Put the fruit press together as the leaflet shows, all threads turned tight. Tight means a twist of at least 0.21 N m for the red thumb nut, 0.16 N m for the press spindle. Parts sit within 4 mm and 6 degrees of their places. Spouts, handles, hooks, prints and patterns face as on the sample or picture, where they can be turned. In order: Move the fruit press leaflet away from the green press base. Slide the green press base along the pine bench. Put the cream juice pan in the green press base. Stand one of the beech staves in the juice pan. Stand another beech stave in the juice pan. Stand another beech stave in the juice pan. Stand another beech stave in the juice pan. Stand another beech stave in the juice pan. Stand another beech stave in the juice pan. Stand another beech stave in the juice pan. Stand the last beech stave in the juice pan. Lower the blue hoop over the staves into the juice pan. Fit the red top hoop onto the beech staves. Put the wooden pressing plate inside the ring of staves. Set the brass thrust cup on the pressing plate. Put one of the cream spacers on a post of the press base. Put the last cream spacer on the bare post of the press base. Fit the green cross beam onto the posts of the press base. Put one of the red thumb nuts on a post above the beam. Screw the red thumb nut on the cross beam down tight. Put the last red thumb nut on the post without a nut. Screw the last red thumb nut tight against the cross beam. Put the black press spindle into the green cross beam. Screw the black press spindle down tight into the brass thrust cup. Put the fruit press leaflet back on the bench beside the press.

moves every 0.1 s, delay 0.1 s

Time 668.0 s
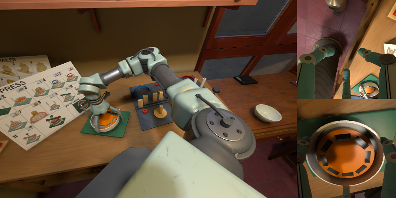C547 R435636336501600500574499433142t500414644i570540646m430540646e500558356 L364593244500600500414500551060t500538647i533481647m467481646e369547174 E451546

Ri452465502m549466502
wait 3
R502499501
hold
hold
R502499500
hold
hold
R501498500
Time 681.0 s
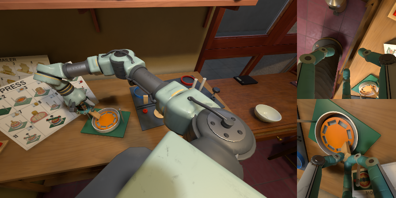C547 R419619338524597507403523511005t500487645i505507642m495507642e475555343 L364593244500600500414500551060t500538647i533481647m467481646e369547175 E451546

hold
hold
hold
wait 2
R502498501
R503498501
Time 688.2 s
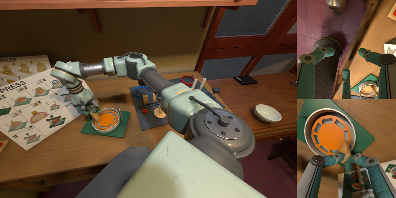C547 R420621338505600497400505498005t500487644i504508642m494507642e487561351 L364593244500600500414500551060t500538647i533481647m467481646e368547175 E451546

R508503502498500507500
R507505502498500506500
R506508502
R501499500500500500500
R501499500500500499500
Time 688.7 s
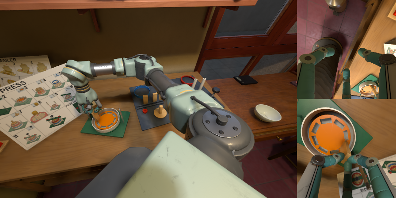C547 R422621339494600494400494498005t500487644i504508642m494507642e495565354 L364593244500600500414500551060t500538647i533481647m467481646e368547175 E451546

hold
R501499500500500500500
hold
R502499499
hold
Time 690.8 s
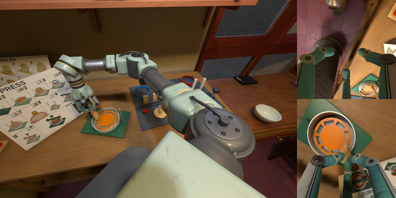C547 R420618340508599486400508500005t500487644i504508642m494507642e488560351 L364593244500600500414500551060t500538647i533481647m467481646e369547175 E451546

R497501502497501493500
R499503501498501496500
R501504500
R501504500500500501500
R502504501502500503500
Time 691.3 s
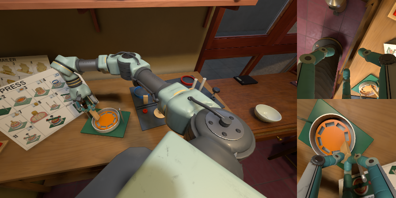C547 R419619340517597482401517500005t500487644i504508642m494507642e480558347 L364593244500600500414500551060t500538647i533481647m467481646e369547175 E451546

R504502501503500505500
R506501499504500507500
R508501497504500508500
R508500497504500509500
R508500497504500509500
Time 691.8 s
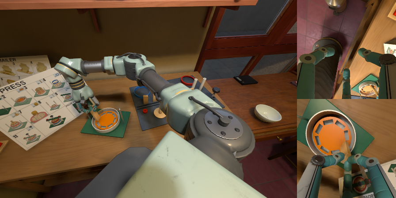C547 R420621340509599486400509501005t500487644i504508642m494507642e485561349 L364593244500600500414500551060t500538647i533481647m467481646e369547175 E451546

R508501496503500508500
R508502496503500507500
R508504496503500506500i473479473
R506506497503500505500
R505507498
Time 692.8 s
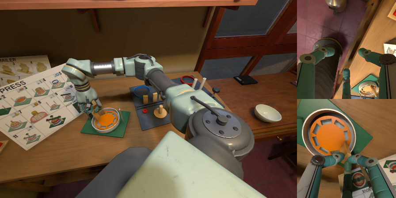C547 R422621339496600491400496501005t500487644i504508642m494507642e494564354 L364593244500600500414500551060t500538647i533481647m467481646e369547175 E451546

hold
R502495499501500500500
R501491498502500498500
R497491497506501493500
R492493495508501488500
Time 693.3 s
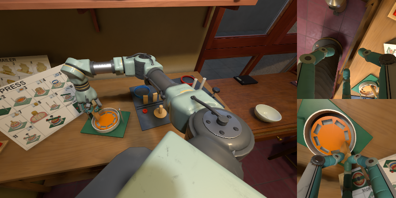C547 R422619339497600493400497501005t500487644i504508642m494507642e494563354 L364593244500600500414500551060t500538647i533481647m467481646e368547175 E451546

R490496495509501486500
R491496496508501488500
R496497498506501493500
hold
hold
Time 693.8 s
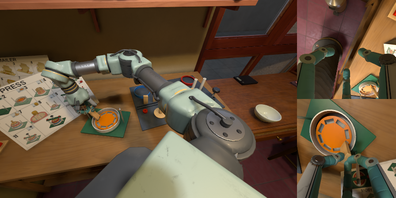C547 R419618338513599504401513503005t500487644i504508642m494507642e482556348 L364593244500600500414500551060t500538647i533481647m467481646e369547175 E451546

R502499500
hold
hold
hold
R501499499
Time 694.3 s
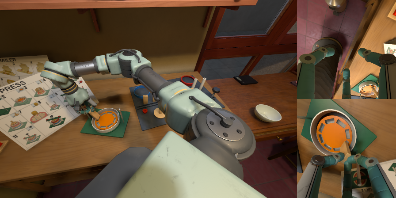C547 R419618338513599504401513503005t500487644i504508642m494507642e481556347 L364593244500600500414500551060t500538647i533481647m467481646e369547175 E451546

R501499499
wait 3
R501500500
R500502501
R500504501
R501505500
R502505499500500501500
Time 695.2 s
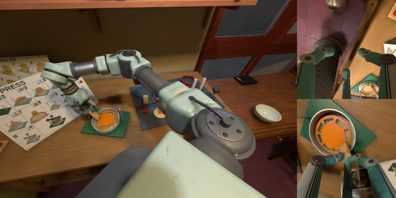C547 R419619338513599504401513503005t500487644i504508642m494507642e481557347 L364593244500600500414500551060t500538647i533481647m467481646e369547175 E451546

R502503498499501503500
R504502499499501506500
R506500500498500508500
R508501502498500509500
R509501502497500510500
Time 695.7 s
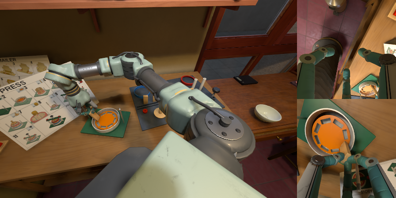C547 R419621337508600503400508504005t500487644i504508642m494507642e484559349 L364593244500600500414500551060t500538647i533481647m467481646e369547175 E451546

R509502502497500509500
R509503502497500509500
R508504501498500508500
R508505501498500507500
R500499500500500499500
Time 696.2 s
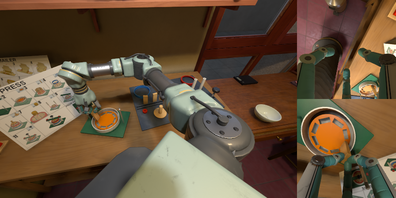C547 R421621338495600500400495504005t500487644i504508642m494507642e493564354 L364593244500600500414500551060t500538647i533481647m467481646e368547175 E451546

hold
hold
R500499499
hold
hold
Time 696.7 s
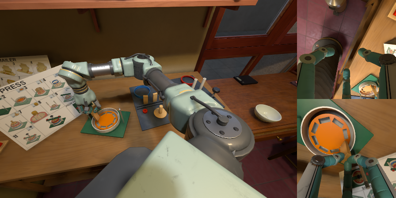C547 R421621338496600500400496504005t500487644i504508642m494507642e493563353 L364593244500600500414500551060t500538647i533481647m467481646e369547175 E451546

R501496500499500499500
R500494501498500498500
R497494503495500493500
R495497505493500489500
R494498505492500488500
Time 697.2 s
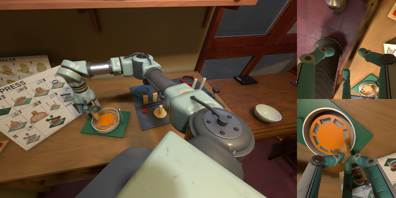C547 R421620339499600497400499504005t500487644i504508642m494507642e492562353 L364593244500600500414500551060t500538647i533481647m467481646e368547175 E451546

R496499504493500491500
R498498502496500495500m528480472
hold
hold
hold
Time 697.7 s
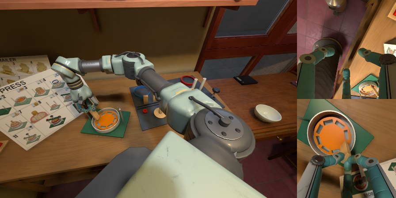C547 R419619340511599489401511503005t500487644i504508642m494507642e484559349 L364593244500600500414500551060t500538647i533481647m467481646e369547175 E451546

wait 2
R501500500
R501501500500500499500
R501503500
R501504500
R501504500501500502500
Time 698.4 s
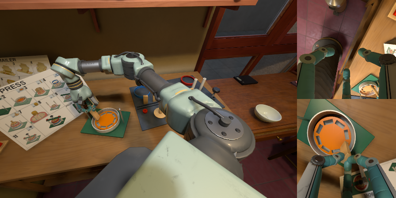C547 R419620340512599489401512503005t500487644i504508642m494507642e483559348 L364593244500600500414500551060t500538647i533481647m467481646e369547175 E451546

R502503501502500504500
R504501501503500506500
R507501499503500507500
R508502498504500508500
R509502497504500509500
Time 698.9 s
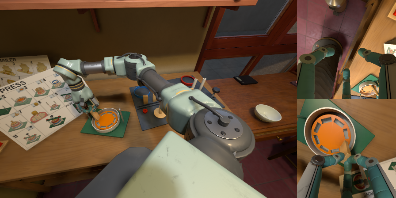C547 R419621340507599492400507503005t500487644i504508642m494507642e486561350 L364593244500600500414500551060t500538647i533481647m467481646e369547175 E451546

R508504497504500509500
R501499500500500500500
hold
hold
hold
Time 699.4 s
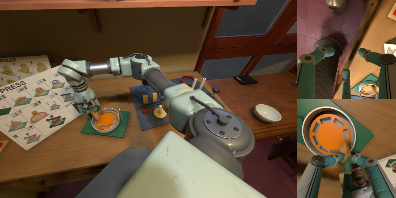C547 R420621340501600494400501503005t500487644i504508642m494507642e490562352 L364593244500600500414500551060t500538647i533481647m467481646e368547175 E451546

hold
hold
hold
R503498500500500501500
R504499499501500503500
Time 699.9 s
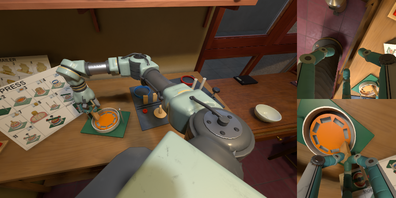C547 R420621340502600494400502503005t500487644i504508642m494507642e490562352 L364593244500600500414500551060t500538647i533481647m467481646e368547175 E451546

R505499498502500505500
R507498497503500506500
R507498497503500506500
R507498496502500505500
R506500496502500505500
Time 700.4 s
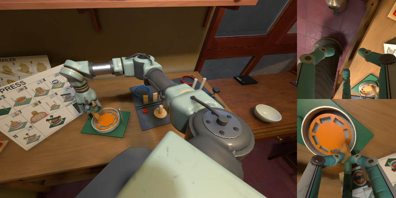C547 R422621339495600497400496503005t500487644i504508642m494507642e494563354 L364593244500600500414500551060t500538647i533481647m467481646e369547175 E451546

R506500497502500504500
R505502498502500503500
R503503499501500502500
R502505500
R502507500
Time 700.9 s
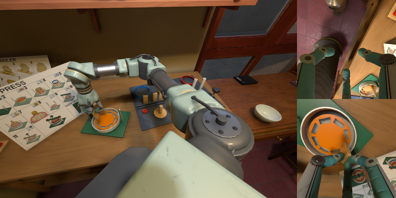C547 R423621338490599500401490503005t500487644i504508642m494507642e498565355 L364593244500600500414500551060t500538647i533481647m467481646e368547175 E451546

R502509500t500528482
R501499500
hold
hold
hold
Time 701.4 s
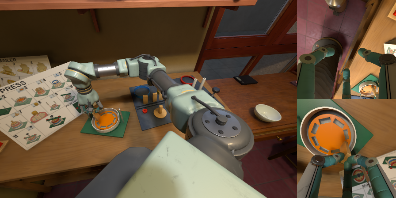C547 R423621339490599500401490503005t500487645i504508642m494507642e498565355 L364593244500600500414500551060t500538647i533481647m467481646e368547175 E451546

hold
hold
hold
R501499500
hold
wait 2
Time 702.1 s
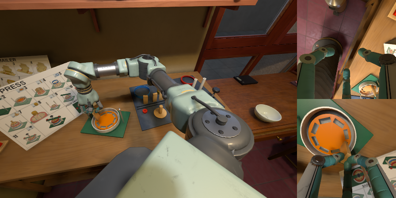C547 R423621338490599500401490503005t500487645i504508642m494507642e498565355 L364593244500600500414500551060t500538647i533481647m467481646e368547175 E451546

R501501500
R501503500
R501505500
R501507500
R501508500
R502510500
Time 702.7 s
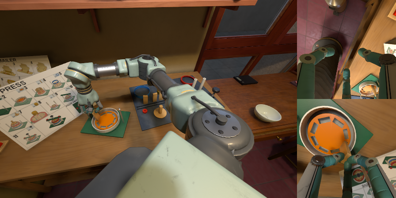C547 R422621339489599500401489503005t500487645i504508642m494507642e497565355 L364593244500600500414500551060t500538647i533481647m467481646e368547175 E451546

R502499500
R502499500t500529480
hold
hold
hold
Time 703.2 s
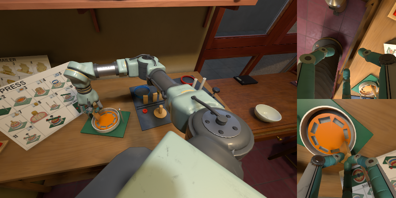C547 R422621339490599500401490503005t500487645i504508642m494507642e497565355 L364593244500600500414500551060t500538647i533481647m467481646e368547175 E451546

hold
R502496499
hold
R501496500
R500497500
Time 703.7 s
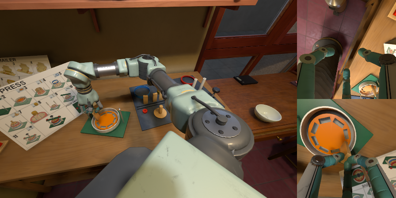C547 R423620338490599500401490503005t500487645i504508642m494507642e498565355 L364593244500600500414500551060t500538647i533481647m467481646e368547175 E451546

hold
R500498500
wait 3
R501499499500499500500
R501499499500498500500
R501500499
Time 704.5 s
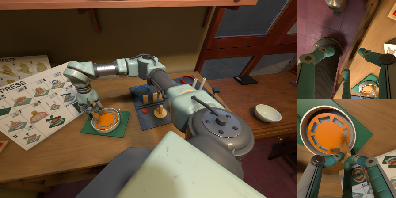C547 R422620339490599500401490503005t500487645i504508642m494507642e497565355 L364593244500600500414500551060t500538647i533481647m467481646e368547175 E451546

R501501500
R501502500
R501503500
R502503499
R502504499
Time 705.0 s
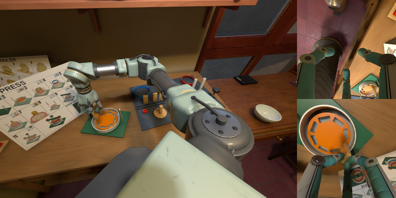C547 R422621339490599499401490501005t500487645i504508642m494507642e497565355 L364593244500600500414500551060t500538647i533481647m467481646e368547175 E451546

R502504499
R501504500
R501503500
R501503499
R501502499
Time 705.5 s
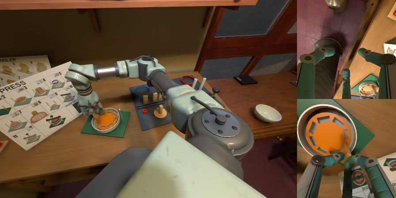C547 R422623339490599499401490502005t500487645i504508642m494507642e497566355 L364593244500600500414500551060t500538647i533481647m467481646e368547175 E451546

R501501499
hold
hold
Rt500516491i485488488m516489488
R501500500500499500500t500500501i499500500m501500500
Rt500499500i501501500m499501500
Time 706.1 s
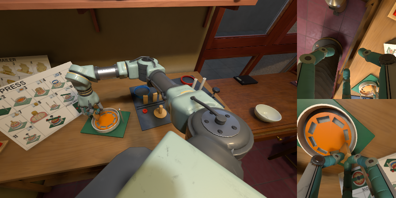C547 R422624339490599500401490501005t500486645i504508642m494507642e497567354 L364593244500600500414500551060t500538647i533481647m467481646e368547175 E451546

Rt500498500i502501500m498501500
Rt500497499i503501499m497501499
R501499500t500492500i510504501m492503501
R501492499t500480501i523509503m482508503
R501483499t500480501i524509503m480509503
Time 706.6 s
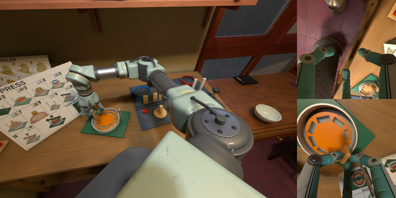C547 R422624339490599499401490501019t500479645i511511643m488510643e497567354 L364593244500600500414500551060t500538647i533481647m467481646e368547175 E451546

R505470501500498500500t500487501i517506503m484507503
R511462504501495500500
R522462510501487500500m495501501
R534469516502480499500
R548477523503470498500i501500500
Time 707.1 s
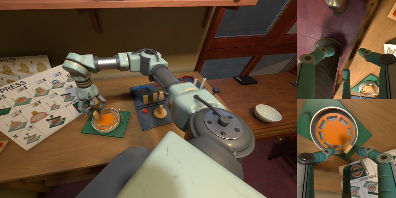C547 R426612340490599500401490492057t500462647i531519647m469518647e500560356 L364593244500600500414500551060t500538647i533481647m467481646e369547175 E451546

R558483528503464497500
R566486531503459497500
R569488533503456497500
R571489534503454497500
R571491534503454497500
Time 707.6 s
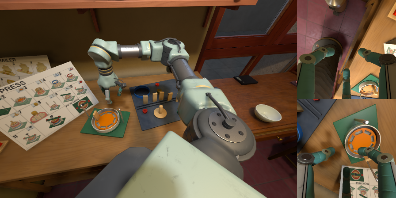C547 R451605353494600500420495441058t500462647i532519647m468518647e522551361 L364593244500600500414500551060t500538647i533481647m467481646e368547174 E451546

R568495532502456497500
R563500529502459497500
R554505525501465497500
R545508521501470498500
R540510519501473498500
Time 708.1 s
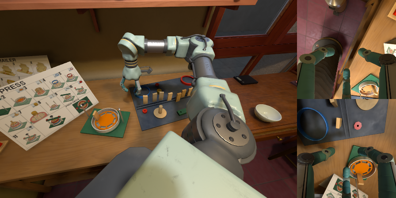C547 R477605366497600499467499406058t500462647i532519647m468518647e548548359 L364593244500600500414500551060t500538647i533481647m467481646e368547175 E451546

R537513518501475498500
R532519516501479498500
R525525512501484499500
R515527506501490499500
R507524502
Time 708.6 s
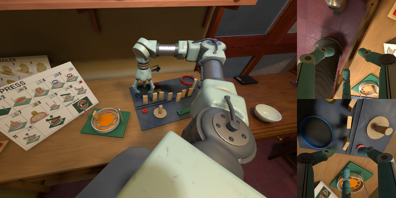C547 R491613373500600500498500400058t500462647i532519647m468518647e559550356 L364593244500600500414500551060t500538647i533481647m467481646e368547175 E451546

R502515500
R500506499
hold
hold
hold
hold
